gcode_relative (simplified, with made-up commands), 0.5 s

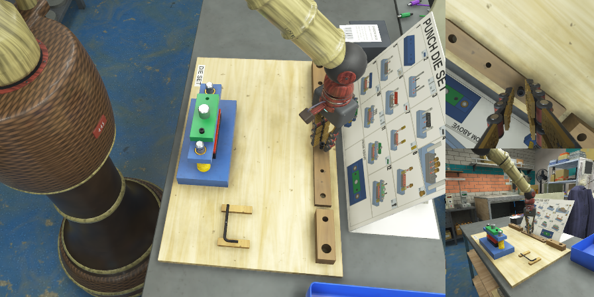R 761 133 920, 1 0 -100, -77 64 0, 18. Base. Camera 713 -472 1774, -19 51 -84, 96 28 -5

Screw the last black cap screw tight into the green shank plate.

G91 G1 X-0.4 Y-0.5 Z11.8 A0.0 B0.0 C0.0 S7.6
